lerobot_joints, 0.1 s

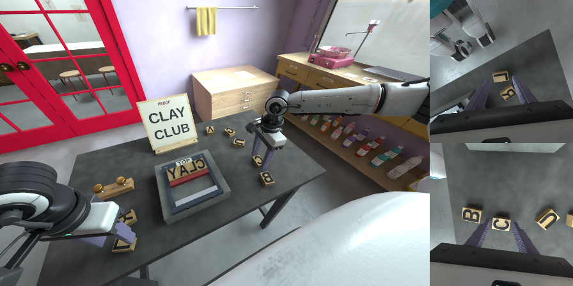R joints 106 69 -120 108 -90 74 -45, 414 -366 28, 0 -1 -100, 99 -13 0, 64. L joints 70 45 -75 130 -100 100 -118, 333 158 63, 1 0 -100, 34 94 1, 63. Torso joints 363. Base. Camera 144 -35 495, 65 -30 -70, -42 -91 0
{"right_j1.pos": 105.7, "right_j2.pos": 69.1, "right_j3.pos": -120.3, "right_j4.pos": 108.4, "right_j5.pos": -89.8, "right_j6.pos": 73.9, "right_j7.pos": -44.9, "right_grip.pos": 50, "left_j1.pos": 70.5, "left_j2.pos": 45.1, "left_j3.pos": -74.5, "left_j4.pos": 129.7, "left_j5.pos": -100.1, "left_j6.pos": 99.9, "left_j7.pos": -118.2, "left_grip.pos": 50, "t1.pos": 362.6, "forward.pos": 0.0, "left.pos": 0.0, "turn_left.pos": 0.0}

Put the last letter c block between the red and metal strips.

{"right_j1.pos": 105.9, "right_j2.pos": 69.2, "right_j3.pos": -120.2, "right_j4.pos": 108.7, "right_j5.pos": -89.8, "right_j6.pos": 74.0, "right_j7.pos": -44.8, "right_grip.pos": 33, "left_j1.pos": 70.5, "left_j2.pos": 45.1, "left_j3.pos": -74.5, "left_j4.pos": 129.7, "left_j5.pos": -100.1, "left_j6.pos": 99.9, "left_j7.pos": -118.2, "left_grip.pos": 50, "t1.pos": 362.6, "forward.pos": -0.1, "left.pos": 0.1, "turn_left.pos": 0.0}
